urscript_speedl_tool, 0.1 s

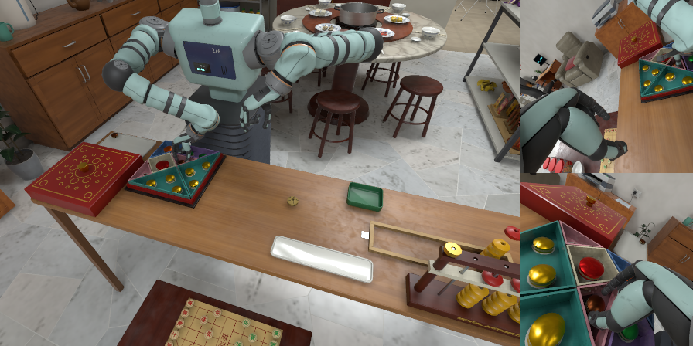R -298 692 788, -11 96 -27, -93 0 37, 17, tips 12 19 104, 13 60 105, 6 37 56. L -15 425 608, 0 100 0, 95 0 32, 23, tips 13 -14 104, 12 -65 105, 5 -36 62. Base. Camera 727, -1 70 72, 100 1 0

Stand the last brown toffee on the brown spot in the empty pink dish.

speedl(in_tool([0.035, 0.029, -0.114, 0.00, 0.00, 0.00]), a=5) # right
rq_move(182) # right
set_thumb([0.000, 0.000, 0.000]) # right
set_index([0.000, 0.000, 0.000]) # right
set_middle([0.000, 0.000, 0.000]) # right
speedl(in_tool([0.000, 0.000, 0.000, 0.00, 0.00, 0.00]), a=5) # left
rq_move(182) # left
set_thumb([0.000, 0.000, 0.000]) # left
set_index([0.000, 0.000, 0.000]) # left
set_middle([0.000, 0.000, 0.000]) # left
set_base([0.000, 0.000, 0.00])
